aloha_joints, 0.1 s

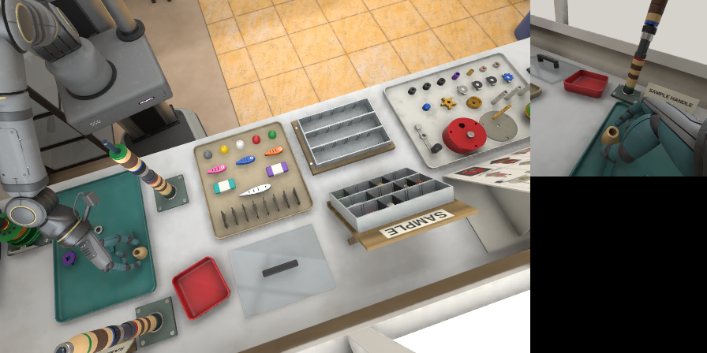R joints -8 43 -32 100 99 42 -69, 587 -40 785, 9 49 -87, 98 -19 0, 22, tips 12 15 104, 13 63 106, 5 37 62. Torso joints 445. Base. Camera 792 232 1419, -34 11 -93, 45 89 -6
[-0.146, 0.754, -0.550, 1.741, 1.721, 0.740, -1.201, 0.28, 0.012, 0.015, 0.104, 0.013, 0.063, 0.106, 0.005, 0.037, 0.062, 0.445, 0.000, 0.000, 0.000]

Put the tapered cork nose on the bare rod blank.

[-0.142, 0.769, -0.540, 1.737, 1.742, 0.736, -1.220, 0.18, 0.012, 0.019, 0.104, 0.013, 0.058, 0.106, 0.005, 0.037, 0.062, 0.445, 0.000, 0.000, 0.000]
